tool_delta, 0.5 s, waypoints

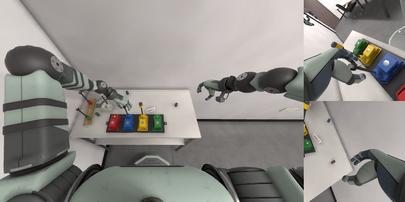R 270 424 324, -1 100 0, -42 0 91, 43, tips 13 11 104, 20 67 106, 6 67 105, -8 34 55. L -175 572 329, 0 100 0, -99 0 13, 39, tips 13 -14 104, 20 -66 105, 6 -65 105, -8 -34 55. Base. Head 0 56. Camera 1555, 0 83 56, 100 0 0

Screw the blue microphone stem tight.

R500500500500500500501t500500500i500500500m500500500r500500500 L500501500500500394502t500501500i500500500m500499500r500500500 B500500500
